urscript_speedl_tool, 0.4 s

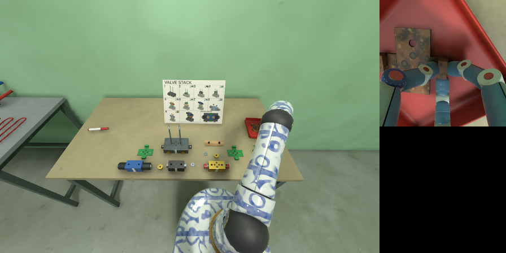R 505 712 603, 5 97 22, 29 20 -94, 9, tips 0 -13 147, 12 6 146, -10 5 145. Base. Head 0 48. Camera 732, 0 74 67, 100 0 0

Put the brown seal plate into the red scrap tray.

speedl(in_tool([0.002, 0.001, 0.001, -0.02, 0.00, 0.00]), a=5)
rq_move(234)
set_thumb([-0.003, -0.044, 0.020])
set_index([0.038, 0.034, 0.025])
set_middle([-0.026, 0.023, 0.016])
set_base([0.000, 0.000, 0.000])
set_head([0.00, 0.00])
